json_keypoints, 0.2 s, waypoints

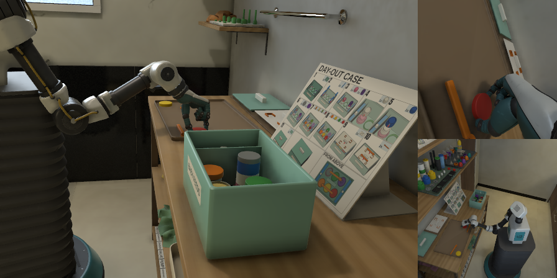R 573 -264 799, 9 -35 -93, 97 26 0, 32, tips 15 13 124, 15 78 125, 6 43 68, -10 40 61, -21 40 55. Base. Camera 13 -1292 1186, 47 81 -34, 87 -49 4
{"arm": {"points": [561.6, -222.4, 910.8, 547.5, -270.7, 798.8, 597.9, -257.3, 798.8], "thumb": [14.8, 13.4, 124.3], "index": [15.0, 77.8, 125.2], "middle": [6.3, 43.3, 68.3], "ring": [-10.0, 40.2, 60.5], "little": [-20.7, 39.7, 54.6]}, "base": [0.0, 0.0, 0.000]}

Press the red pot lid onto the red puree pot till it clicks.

{"arm": {"points": [561.5, -222.4, 910.6, 554.5, -268.9, 798.6, 590.9, -259.2, 798.6], "thumb": [15.9, 32.7, 121.3], "index": [16.8, 59.7, 122.2], "middle": [6.3, 43.3, 65.8], "ring": [-10.1, 41.1, 58.6], "little": [-20.7, 39.7, 52.8]}, "base": [0.0, 0.1, 0.000]}
